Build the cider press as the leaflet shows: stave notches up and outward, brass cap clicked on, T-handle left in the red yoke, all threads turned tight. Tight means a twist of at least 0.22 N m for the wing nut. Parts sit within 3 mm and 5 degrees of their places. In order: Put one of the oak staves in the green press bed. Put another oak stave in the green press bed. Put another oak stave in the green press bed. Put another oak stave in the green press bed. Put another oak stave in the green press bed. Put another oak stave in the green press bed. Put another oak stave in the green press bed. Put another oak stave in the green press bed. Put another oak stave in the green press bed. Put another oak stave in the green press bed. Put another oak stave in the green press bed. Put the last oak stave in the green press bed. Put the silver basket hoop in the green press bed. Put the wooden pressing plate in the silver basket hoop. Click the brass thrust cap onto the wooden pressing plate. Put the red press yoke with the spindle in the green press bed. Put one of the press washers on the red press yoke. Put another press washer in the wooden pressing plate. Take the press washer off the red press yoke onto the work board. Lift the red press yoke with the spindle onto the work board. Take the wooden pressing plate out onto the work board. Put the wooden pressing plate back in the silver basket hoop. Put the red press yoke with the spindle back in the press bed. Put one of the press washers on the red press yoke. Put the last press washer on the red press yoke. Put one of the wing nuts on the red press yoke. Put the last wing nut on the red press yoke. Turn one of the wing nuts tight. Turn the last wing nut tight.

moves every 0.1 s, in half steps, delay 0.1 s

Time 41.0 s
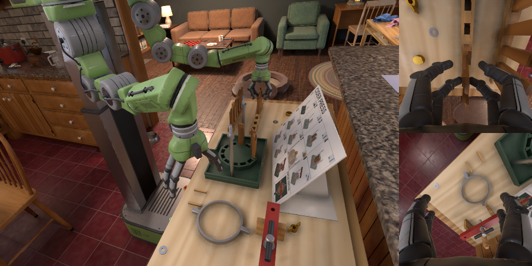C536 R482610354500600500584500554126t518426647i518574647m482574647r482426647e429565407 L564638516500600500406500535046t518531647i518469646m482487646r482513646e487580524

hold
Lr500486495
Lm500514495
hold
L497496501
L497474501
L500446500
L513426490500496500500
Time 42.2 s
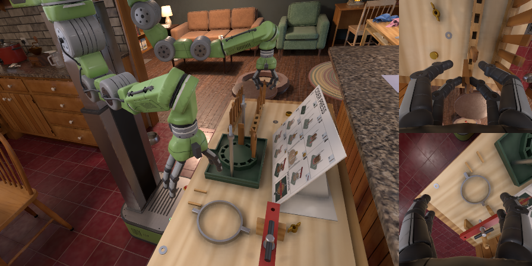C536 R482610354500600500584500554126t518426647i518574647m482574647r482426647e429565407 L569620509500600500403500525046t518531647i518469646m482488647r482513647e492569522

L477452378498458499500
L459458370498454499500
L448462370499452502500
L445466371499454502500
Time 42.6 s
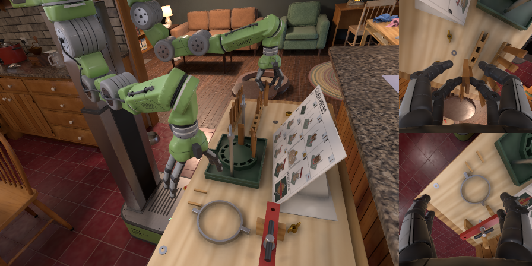C536 R482610354500600500584500554126t518426647i518574647m482574647r482426647e429565407 L564611485501600500400501495046t518531647i518469646m482488647r482513647e492561511

L445466371497454501500
L445466373497454501500
L444466375499454502500
L440468378500454500500
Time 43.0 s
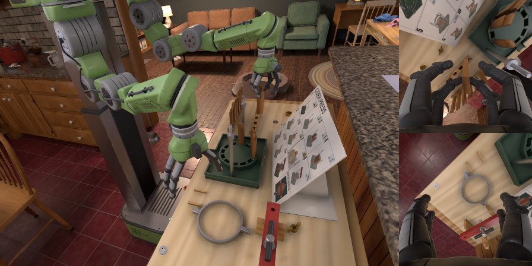C536 R482610354500600500584500554126t518426647i518574647m482574647r482426647e429565407 L553605458500600500407500464046t518531647i518469646m482488647r482513647e487553500

L438472383500456500500
L444478408497464501500
L461484439497476501500
L480492471498488499500
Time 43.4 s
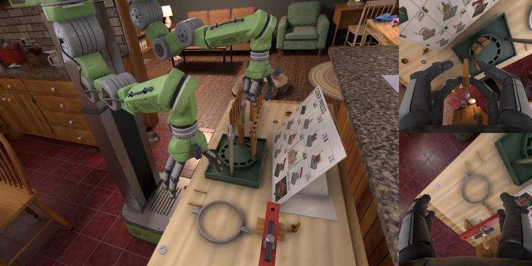C536 R482610354500600500584500554126t518426647i518574647m482574647r482426647e429565407 L541600436500600500421500439046t518531647i518469646m482488647r482513647e483545488

hold
L498500504
L498498504
hold
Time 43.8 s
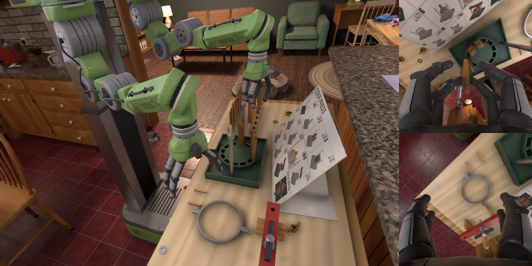C536 R482610354500600500584500554126t518426647i518574647m482574647r482426647e429565407 L540599434500600500423500437046t518531647i518469646m482488647r482513647e482544486

hold
hold
L498498505
L498498505499498502500
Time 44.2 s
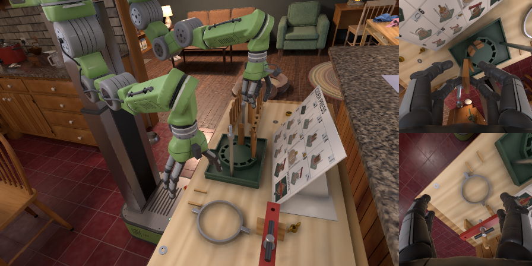C536 R482610354500600500584500554126t518426647i518574647m482574647r482426647e429565407 L540599434500600500422500437046t518531647i518469646m482488647r482513647e482544486

hold
L498498504500500500500
L498498504
Re503498497 L496512500e502520496
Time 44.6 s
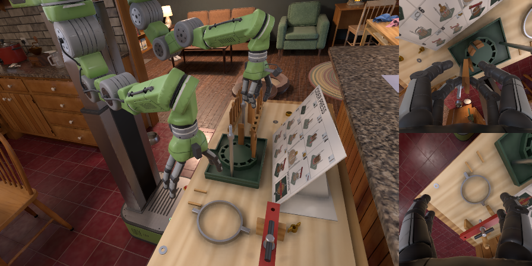C536 R482610354500600500584500554126t518426647i518574647m482574647r482426647e429565407 L540599434500600500423500436046t518531647i518469646m482488647r482513647e482544486

L491536496
L487568494
L490590493
L492602499
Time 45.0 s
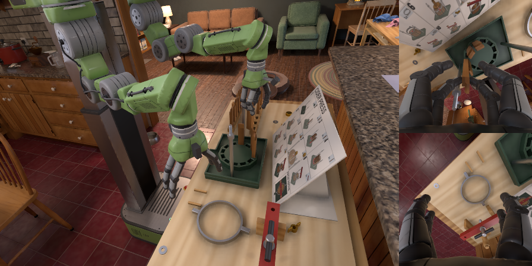C536 R482610354500600500584500554126t518426647i518574647m482574647r482426647e429565407 L538609433500600500423500437046t518531647i518469646m482488647r482513647e482550485

L496592500
L498572504499500497500
L498554504
L498540504
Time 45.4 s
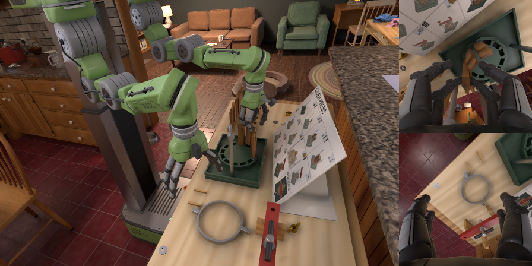C536 R482610354500600500584500554126t518426647i518574647m482574647r482426647e429565407 L538626432500600500423500436046t518531647i518469646m482488647r482513647e481559485

L499534502
L498530504
L498518504
hold
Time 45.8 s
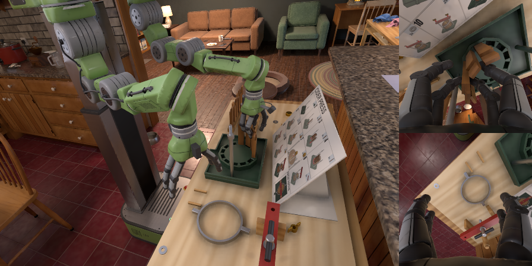C536 R482610354500600500584500554126t518426647i518574647m482574647r482426647e429565407 L538632432500600500423500436046t518531647i518469646m482488647r482513647e481562485

hold
hold
L500476504e503496499
L502450505e504492500
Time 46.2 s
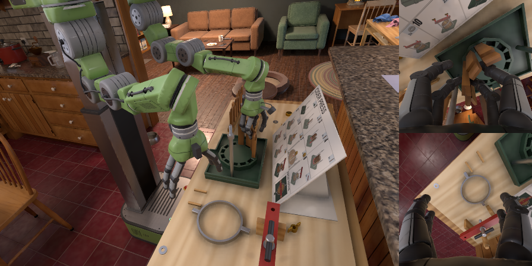C536 R482610354500600500584500554126t518426647i518574647m482574647r482426647e429565407 L538633432500600500423500436046t518531647i518469646m482489647r482513647e481563485

L506428507e506490501
L503422508e508480501
L505418509e511468496
L505418509e513464495
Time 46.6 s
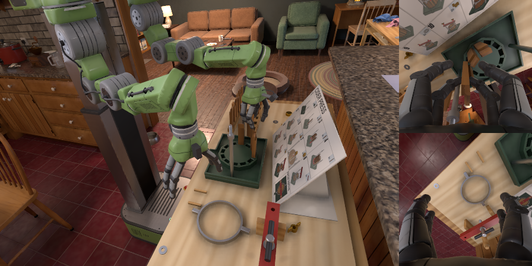C536 R482610354500600500584500554126t518426647i518574647m482574647r482426647e429566407 L539619433501600500423500437046t518531647i518469646m482489647r482512647e481561486

L503426508e513470495
L504436506e513472495
L502462505
L498484504
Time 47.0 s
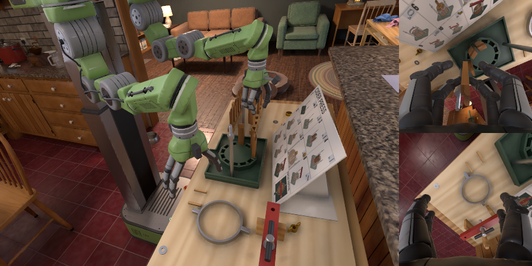C536 R482610354500600500584500554126t518426647i518574647m482574647r482426647e429565407 L540605434501600500423501436046t518531647i518469646m482489647r482512647e483555486

hold
L498498504499500502500
hold
hold
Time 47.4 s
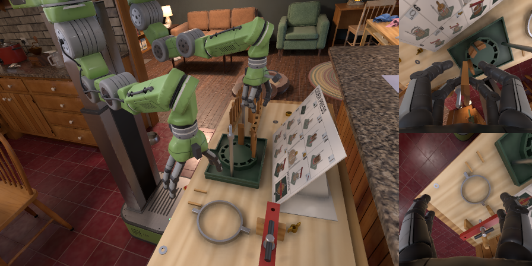C536 R482610354500600500584500554126t518426647i518574647m482574647r482426647e429565407 L540604434500600500423500436046t518531647i518469646m482489647r482512647e483554486

hold
hold
L489526495
L483556490
L483588490
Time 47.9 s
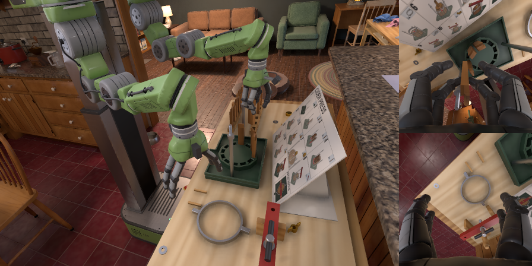C536 R482610354500600500584500554126t518426647i518574647m482574647r482426647e429565407 L539608433500600500423500436046t518531647i518469646m482489647r482511647e483555485

L488596493501500498500
L492598499
L497584501
L499562502
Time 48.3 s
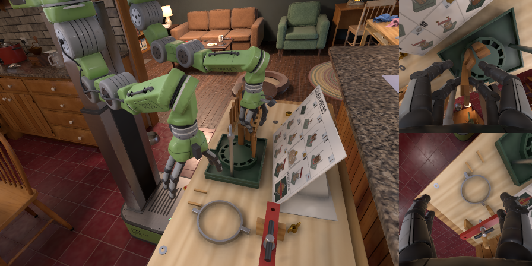C536 R482610354500600500584500554126t518426647i518574647m482574647r482426647e429565407 L537627431500600501423500436046t518531647i518469646m482490647r482511647e481564485

Re503498497 L499544502e500528500
L497536503
L498532504
L498518504
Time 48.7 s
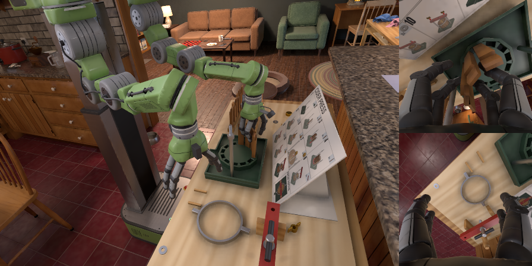C536 R482610354500600500584500554126t518426647i518574647m482574647r482426647e429565407 L537637431500600501423500436046t518531647i518469646m482489647r482512647e481570485

hold
L498500504
hold
Lm500510496r500490496
Lm500504499r500496499
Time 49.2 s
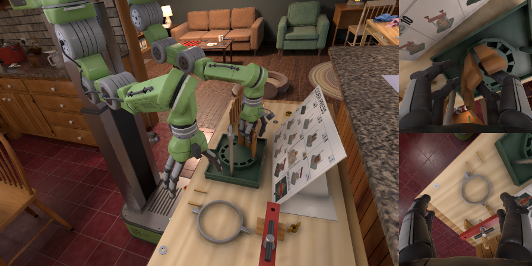C536 R482610354500600500584500554126t518426647i518574647m482574647r482426647e429565407 L537638431500600500423500436046t518531647i518469646m482488647r482513647e481571485

L498498504t500501500i500499500m500500499r500499500
Lt500502500i500498500m500499500r500501500
L497494503t500503500i500497500m500499500r500501500
L497476501t500503500i500497500m500499500r500502499
L499452502t500504500i500495500m500494499r500506499
L503422503500506500500t500502500i500497500m500489499r500511499
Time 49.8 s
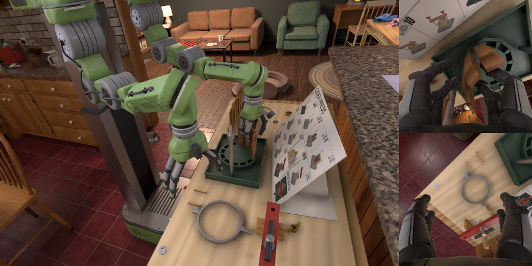C536 R482610354500600500584500554126t518426647i518574647m482574647r482426647e429565407 L537635431500600500423500436052t518534647i518466646m482485647r482515647e481570485

L509406508500512500500t500499500i500500501m500485500r500515500
L528414517500524500500t500497500i500502500m500488500
L549436528500538500500t500496500i500504500
L570458548500554500500t500497500i500504500
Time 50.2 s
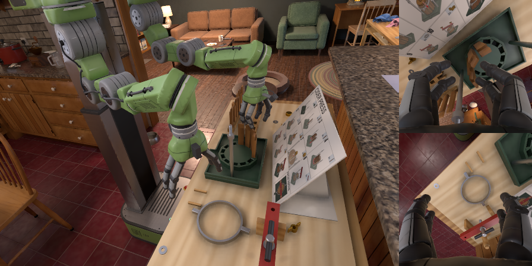C536 R482610354500600500584500554126t518426647i518574647m482574647r482426647e429565407 L541619433501600500416501446052t518534647i518465646m482471647r482530647e482563485

L579472568500566500500t500498500
L570486590500576500500i500502500
L552496606500580500500
L529504622501584498500
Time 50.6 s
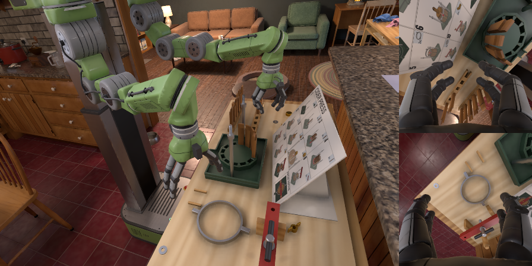C536 R483610354500600500584500554126t518426647i518574647m482574647r482426647e429565407 L556614447500600500400500492046t518531647i518468647m482469647r482531647e491559489

L517506630501588498500
L508510635500588500500
L508510635502588501500
L508512635502588501500
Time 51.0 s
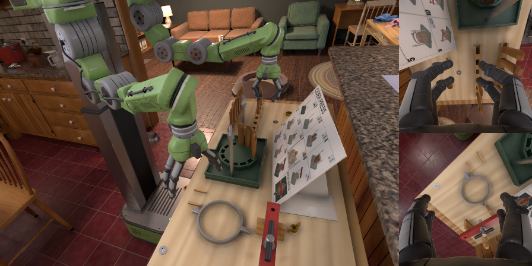C536 R482610354500600500584500554126t518426647i518574647m482574647r482426647e429565407 L560616473501600499414501550046t518531647i518469646m482469647r482531647e491568503

L511512634502588501500
L508512635502588501500
L508510635501588498500
L506514636501588498500
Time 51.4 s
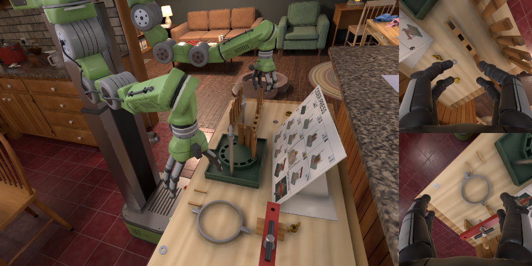C536 R482610354500600500584500554126t518426647i518574647m482574647r482426647e429565407 L563618500500600499460501591046t518531647i518469646m482469647r482531647e490575516

L506518631503586499500
L507526619503578499500
L507536604503568499500
L505550572503548499500
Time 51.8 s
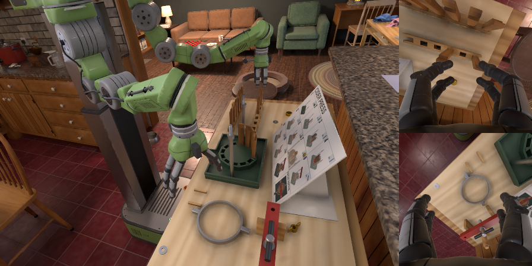C536 R482610354500600500584500554126t518426647i518574647m482574647r482426647e429565407 L565623526500600499516501599046t518531647i518469646m482469647r482531647e490581527

L501564542503530499500
L499566517501514498500
L498556505
L498532499
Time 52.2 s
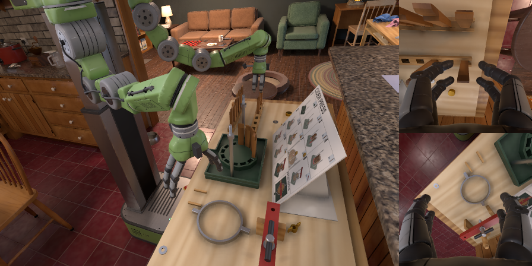C536 R482610354500600500584500554126t518426647i518574647m482574647r482426647e429565407 L566636534500600499535501594046t518531647i518469646m482469647r482531647e490587532

hold
L498500499
hold
L498498499
L497496497
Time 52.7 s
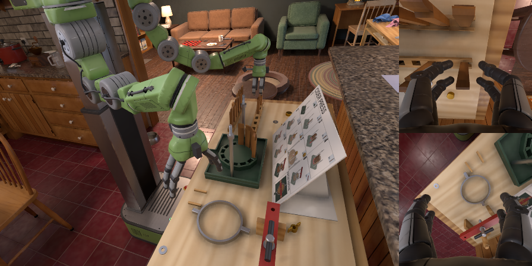C536 R482610354500600500584500554126t518426647i518574647m482574647r482426647e429565407 L566639534500600499535500594046t518531647i518469646m482469647r482531647e489588532

L495494496502502501500
hold
L498496499
hold
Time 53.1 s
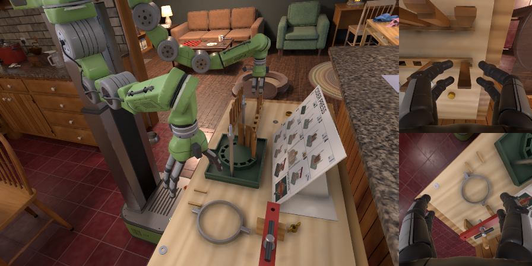C536 R482610354500600500584500554126t518426647i518574647m482574647r482426647e429565407 L566638534500600500535500593046t518531647i518469646m482469647r482531647e489588531

hold
hold
hold
L498498499
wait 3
Lm500510501r500489501
Lm500513500r500487500
Lm500514499r500486499
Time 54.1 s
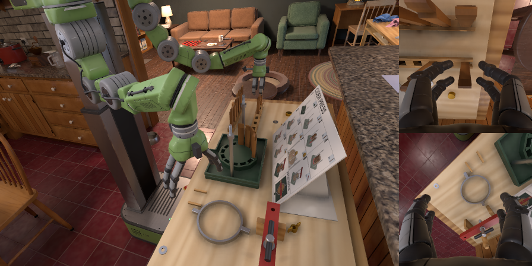C536 R482610354500600500584500554126t518426647i518574647m482574647r482426647e429565407 L566638533500600500535500594046t518531647i518469646m482471647r482529647e489588531

Lm500515497r500485497
Lm500514497r500485497
Lm500515496r500484496
Lm500516495r500484495
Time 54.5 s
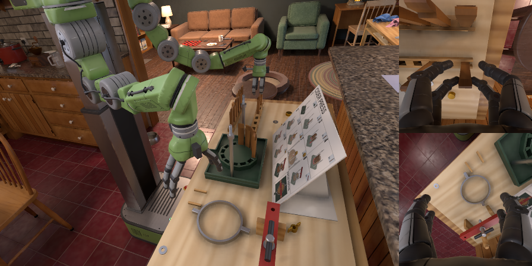C536 R482610354500600500584500554126t518426647i518574647m482574647r482426647e429565407 L566638533500600500535500594046t518531647i518469646m482482647r482517648e489588531

hold
hold
L498474499
L495446498
L485426489500504500500
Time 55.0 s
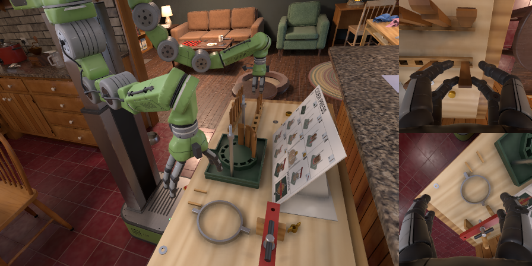C536 R482610354500600500584500554126t518426647i518574647m482574647r482426647e429565407 L566635533500600500535500594046t518531647i518469646m482482648r482517648e490588531

L467424475500510500500
L445426447500520500500
L425432421499530502500
L423442401499536502500
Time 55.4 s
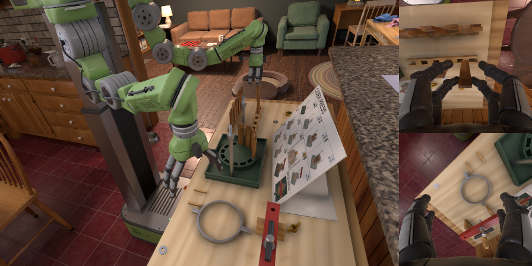C536 R482610354500600500584500554126t518426647i518574647m482574647r482426647e429565407 L558620526501600500544499590046t518531647i518469646m482482648r482517648e486584529

L434448386501540503500
L453454374501542503500
L471454367498542504500
L484456366498540504500
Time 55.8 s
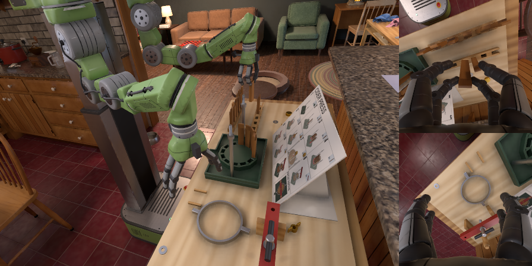C536 R482610354500600500584500554126t518426647i518574647m482574647r482426647e429565407 L546610503502600501567498574046t518531647i518469646m482482648r482517648e476577521

L490454364499540502500
L489452366499540502500
L488450368497542501500
L486452367498542499500
